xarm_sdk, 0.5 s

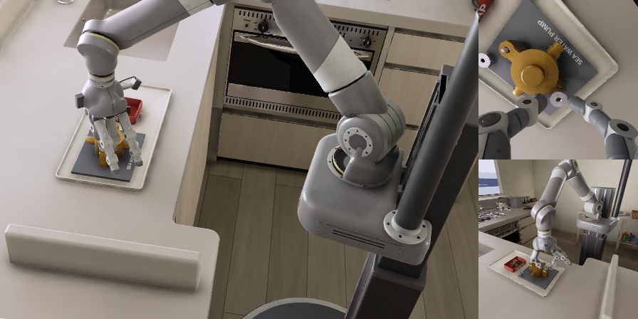R 676 39 98, 0 0 -100, -78 62 0, 30, tips 0 -28 176, 30 124 157, 0 26 178, -30 124 157. Camera 110 1155 1150, 15 -74 -66, -95 -29 11
arm.set_servo_cartesian([675.9, 39.5, 97.5, -179.9, 0.1, -128.4])
arm.set_gripper_position(168)
arm.move_thumb(0.0, -27.5, 175.7)
arm.move_index(30.3, 124.4, 157.0)
arm.move_middle(0.0, 25.9, 177.7)
arm.move_ring(-30.3, 124.4, 156.7)

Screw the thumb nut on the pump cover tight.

arm.set_servo_cartesian([675.4, 38.8, 89.5, -179.9, 0.1, -107.6])
arm.set_gripper_position(109)
arm.move_thumb(0.0, -22.5, 175.7)
arm.move_index(30.3, 124.0, 157.4)
arm.move_middle(0.0, 20.5, 177.7)
arm.move_ring(-30.3, 123.8, 157.3)
